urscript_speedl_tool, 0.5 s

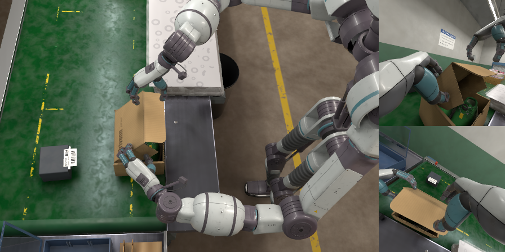R -49 1180 822, 7 99 -10, -99 6 -12, 72, tips 21 12 153, 30 104 154, 6 104 155. L -84 1295 654, -16 50 85, 83 54 -16, 57, tips 21 -19 153, 30 -96 154, 6 -97 155. Base. Camera 1480, 7 85 52, 100 -8 0

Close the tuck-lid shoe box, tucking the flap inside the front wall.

speedl(in_tool([0.064, 0.016, 0.119, 0.03, -0.16, 0.09]), a=5) # right
rq_move(104) # right
set_thumb([-0.001, 0.004, 0.000]) # right
set_index([0.000, -0.002, 0.000]) # right
set_middle([0.000, -0.002, 0.000]) # right
speedl(in_tool([-0.006, 0.002, -0.018, 0.00, 0.00, 0.00]), a=5) # left
rq_move(137) # left
set_thumb([0.001, -0.002, 0.002]) # left
set_index([0.000, 0.000, 0.000]) # left
set_middle([0.000, 0.000, 0.000]) # left
set_base([0.000, 0.000, 0.000])
